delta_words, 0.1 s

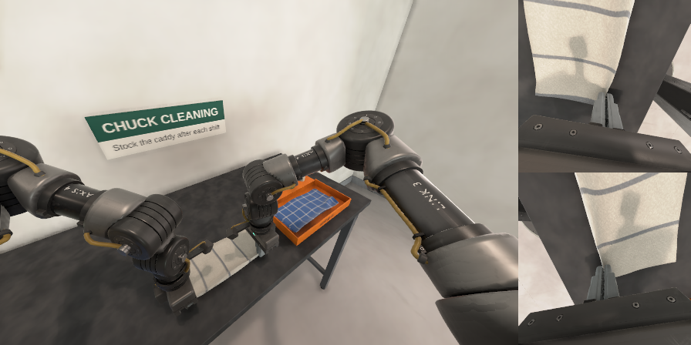R 5 518 335, 1 100 0, -59 0 81, 2. L -184 517 198, 0 100 0, 59 0 -81, 2. Base. Camera 542, 0 54 84, 100 0 0

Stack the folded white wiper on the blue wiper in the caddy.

R up 3 close 2 L up 3 near 1 tipaway 0 close 2 B500500500
